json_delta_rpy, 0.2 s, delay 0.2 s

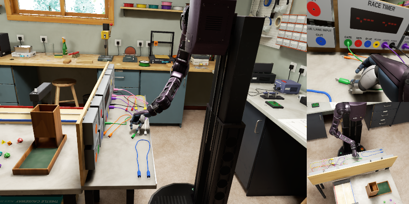R 346 -28 37, 32 46 -83, 88 -47 8, 10, tips 13 23 104, 13 56 105, 6 36 62, -9 34 56, -18 32 50. Base. Camera 357 1012 611, -9 -92 -38, -100 7 6

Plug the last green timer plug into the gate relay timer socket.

{"arm": {"position": {"x": 1.0, "y": 9.6, "z": -4.2}, "rotation": {"roll": -0.1, "pitch": -0.1, "yaw": 2.5}}}
